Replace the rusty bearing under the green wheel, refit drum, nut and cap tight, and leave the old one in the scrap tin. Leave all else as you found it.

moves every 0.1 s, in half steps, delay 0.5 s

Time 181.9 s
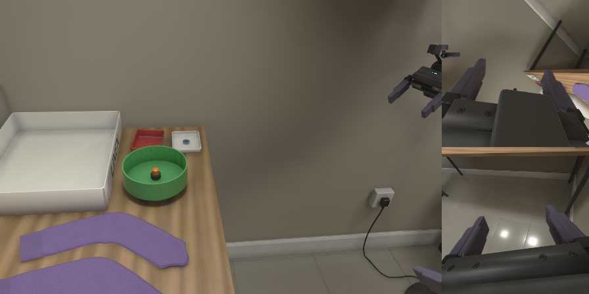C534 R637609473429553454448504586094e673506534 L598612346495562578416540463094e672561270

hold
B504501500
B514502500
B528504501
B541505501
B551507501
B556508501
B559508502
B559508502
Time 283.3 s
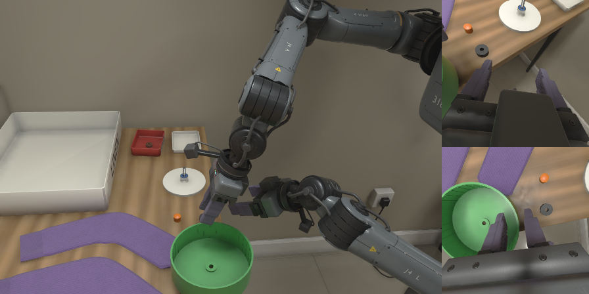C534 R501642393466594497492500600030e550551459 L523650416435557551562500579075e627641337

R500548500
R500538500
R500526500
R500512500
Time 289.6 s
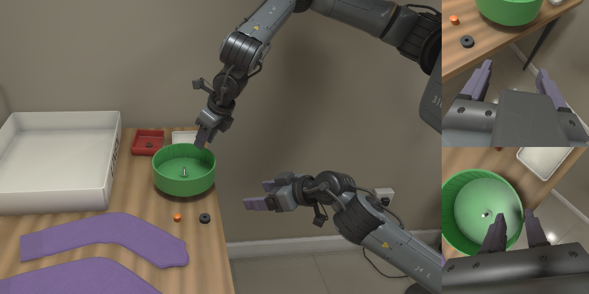C534 R497637456471594519549498587032e554541499 L532650420435557551562500579075e632642337

R506512421510412480500
R506520421509412479500e489522436
R507526422507412478500
R508540428504416475500
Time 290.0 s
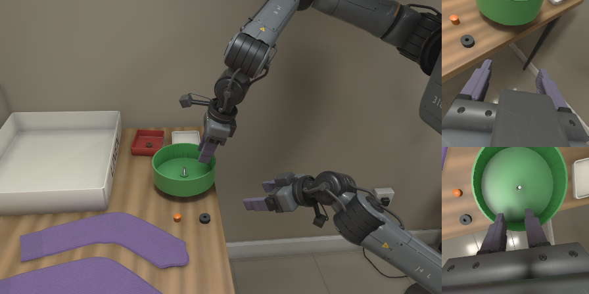C534 R498636438473596509484486598032e553538490 L532650420435557551562500579075e632643337

R506550437501424476500e495552418
R505552461501452483500e497554442
R504544485501480493500e497544475
R501524498
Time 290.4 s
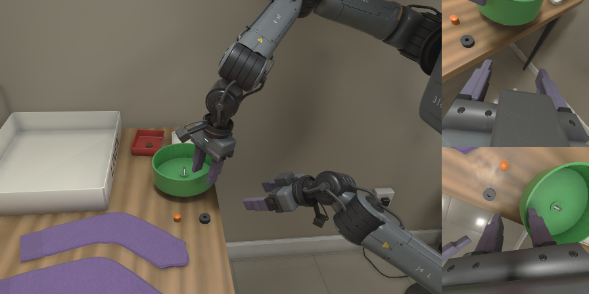C534 R499639421485599502424487564042e551539476 L532650420435557551561500579075e632642337

R499508502
hold
hold
R500516500498510499500
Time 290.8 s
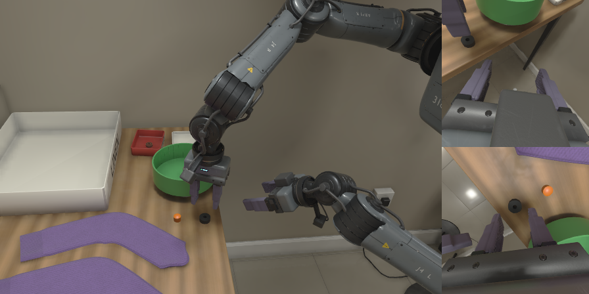C534 R501649410500600500403500524042e550548459 L532650420435557551562500579075e632642337

R500534500498520499500
R500538500500518500500
R500534500500510500500
R500528500
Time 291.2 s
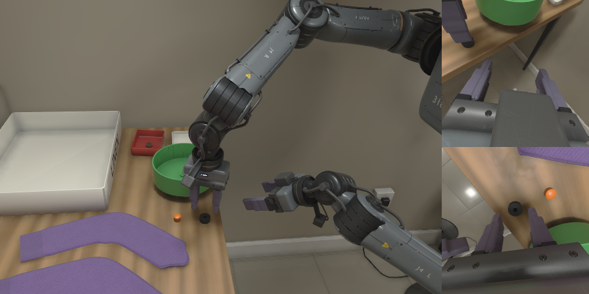C534 R501652410499600500403499523042e550552458 L532650420435557551562500579075e632642337

R500520500
R500510500
R500504500
hold
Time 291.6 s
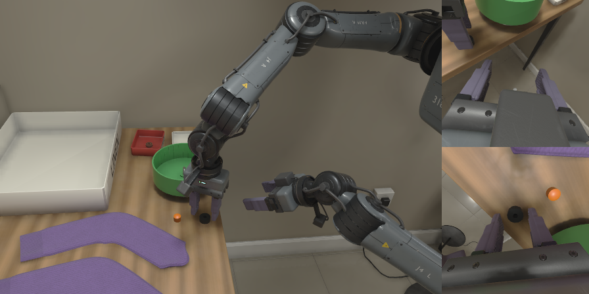C534 R501658409500600500406500534042e550556458 L532650420435557551562500579075e632642337

R500500500500500500460
R500500500500500500460
R500500500500500500460
hold
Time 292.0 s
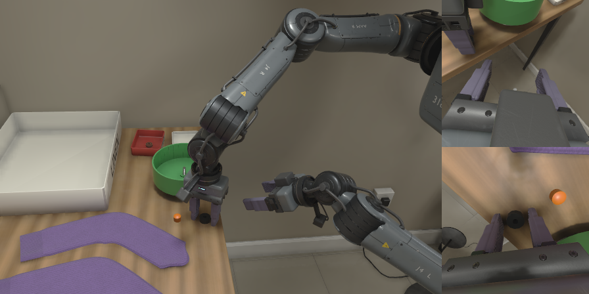C534 R501662410500600499406500534042e550560457 L532650420435557551562500579075e632642337

hold
R500500500500500500469
hold
hold
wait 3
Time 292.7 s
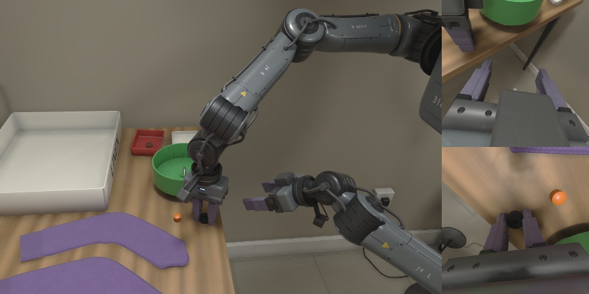C534 R501662410500600499406500534026e550560457 L532650420435557551562500579075e632642337

hold
R500478500
R498456503499500504500
R487434513496494515500
R481422528493488525500
R473422545493480532500
R467432558493472532500
R464448569499468524500
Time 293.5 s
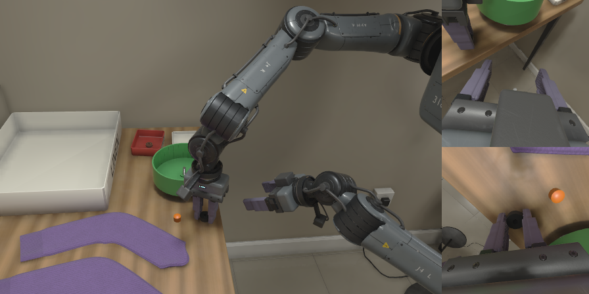C534 R501659409500600499406500534026e550558457 L532650420435557551562500579075e632642337

R464460579505466514500
R466474583510462497500e509494547
R469488585515462481500e498518516
R477506576519468466500e487530465
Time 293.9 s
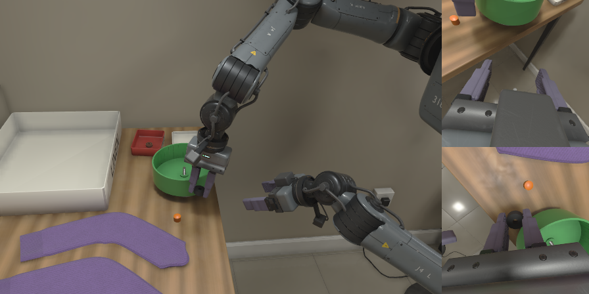C534 R496643417480598493404482523026e550545473 L532650420435557551562499579075e632642337

R486520557517474462500e481536424
R495528529510484475500e485536435
R499530507504494488500e491532465
R503520502
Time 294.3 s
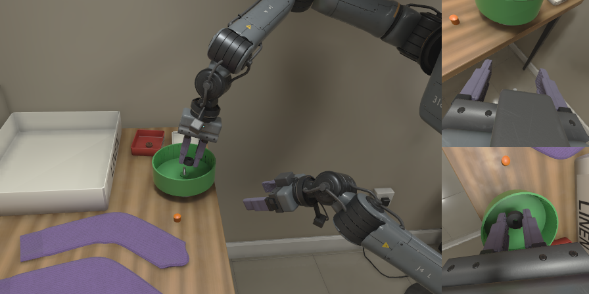C534 R488635434478597491403477496026e552539489 L532650420435557551562499579075e632642337

R502506501
hold
R498500499
R498504499
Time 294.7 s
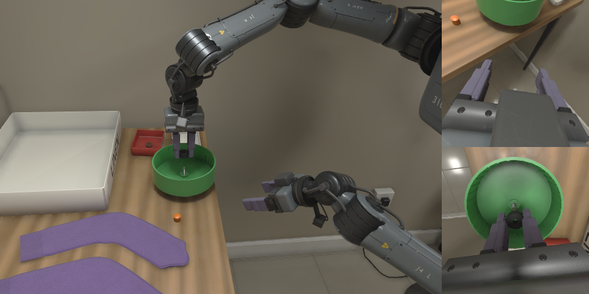C534 R485639444500600498402499479026e549546479 L532650420435557551561500579075e632642337

R500518500
R500532500
R500530500
R501522498
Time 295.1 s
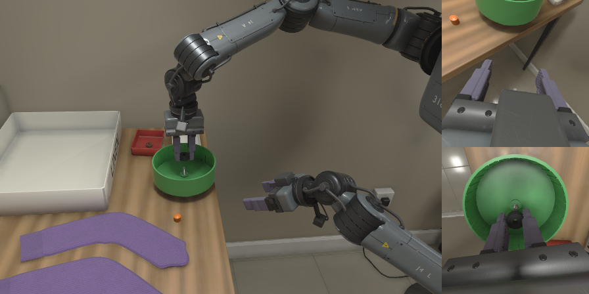C534 R485641445501600499402500479026e549548478 L532650420435557551562500579075e632642337

R500518500
R500516500
R500510500
hold
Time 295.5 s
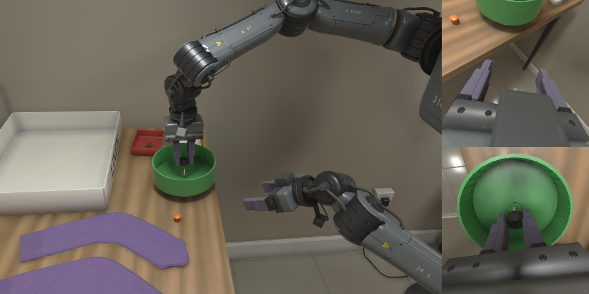C534 R485645445501600499402501479026e549551477 L532650420435557551562500579075e632642337

hold
R500508500
R498516499
R498518499
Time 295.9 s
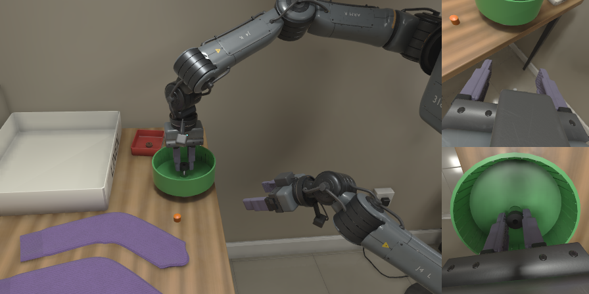C534 R485649445501600499402500479026e548553477 L532650420435557551562500579075e632642337

R501514498
R501512498
R502510501500502500500
R503512500500516500500
R503512500500534500500
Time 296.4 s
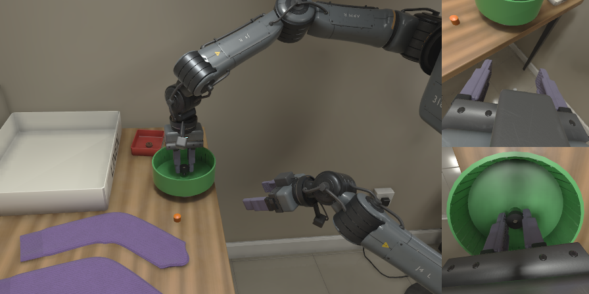C534 R485651445501600499402501479026e548555476 L532650420435557551562500579075e632642337

R503512500500562500500
R503512500500588500500
R503512500501600498500
R503512500501602498500
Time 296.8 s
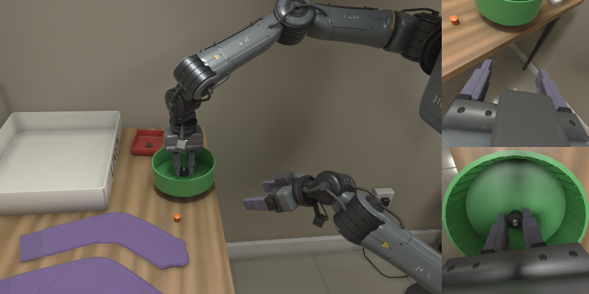C534 R485653444501600499402500479026e548556476 L532650420435557551562500579075e633642337

R503510500500602500500
R503510500498602499500
R503510500500602497500e501518496
R503510500500602497500e501506496
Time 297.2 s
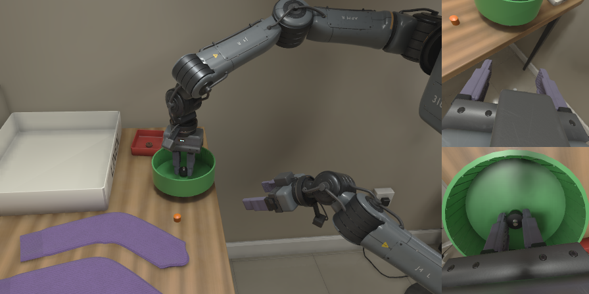C534 R485653444500600499403500523025e548558477 L532650420435557551562500579075e633642337

R503510500500602497500e501504496
R503510500500604497500e501504496
R503510500498604499500e500504503
R503510500498602499500e500508503 Le501498498
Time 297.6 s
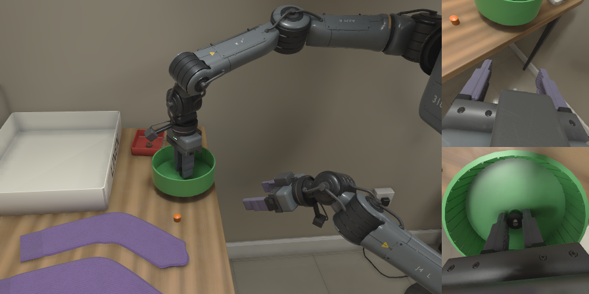C534 R485653445500600499446501584025e548563478 L532650420435557551562500579075e633642337

R503510500500602497500e500506497
R504510498498602499500e500504500 Le500504500
R504510498498602499500e499506504
R503510500498602499500e500506500
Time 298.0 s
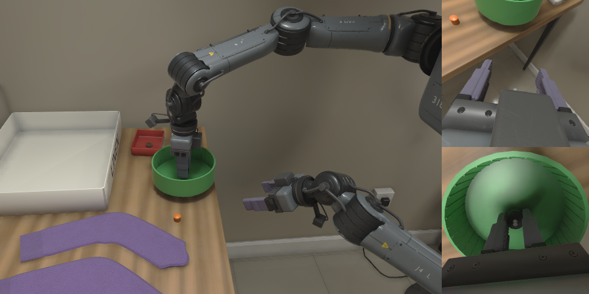C534 R485653445500600499520501598025e548563477 L532650420435557551562500579075e632643337

R503510500500602497500e501504498 Le501500498
R503510500500602497500e500506497
R503510500500602497500e498508499
R503510500498604499500e500504503
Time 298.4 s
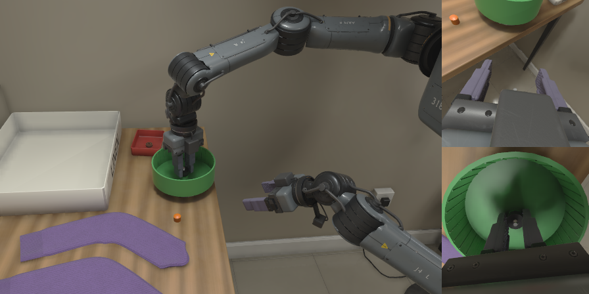C534 R485653445500600499583501557025e548563478 L532650420435557551562500579075e632643337

R503510500501602498500e500506500 Le501496498
R503510500500602497500e500506497
R503510500498602499500e500504503
R503510500500596497500e500504497 Le500498500
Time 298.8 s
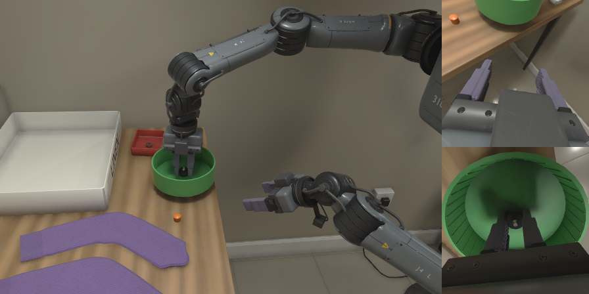C534 R485653445500600499599500484025e548563477 L532650420435557551562500579075e632643337

R503510500500560497500
hold
R503510500498504499500
hold
